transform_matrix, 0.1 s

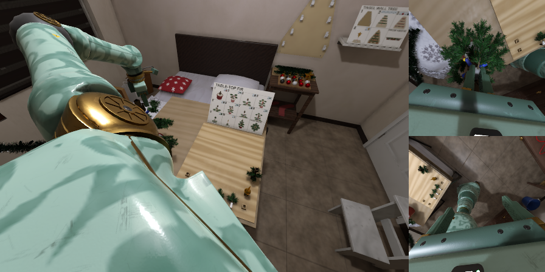R 337 -235 650, 0 0 -100, 0 -100 0, 110. L 160 731 375, 1 -1 -100, -14 -99 1, 10. Base. Head 56 49. Camera 60 65 819, 37 55 -75, 83 -56 0
right matrix: 1.000 0.001 -0.004 0.337 0.001 -1.000 0.000 -0.235 -0.004 0.000 -1.000 0.650; gripper: 0.110
left matrix: 0.991 -0.136 0.006 0.160 -0.136 -0.991 -0.014 0.731 0.008 0.013 -1.000 0.375; gripper: 0.010
base: 0.000 0.000 0.000
head: 0.982 0.847

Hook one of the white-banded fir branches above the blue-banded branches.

right matrix: 1.000 0.001 -0.004 0.338 0.001 -1.000 0.000 -0.235 -0.004 0.000 -1.000 0.650
left matrix: 0.991 -0.136 0.006 0.159 -0.136 -0.991 -0.015 0.732 0.008 0.014 -1.000 0.374; gripper: 0.028
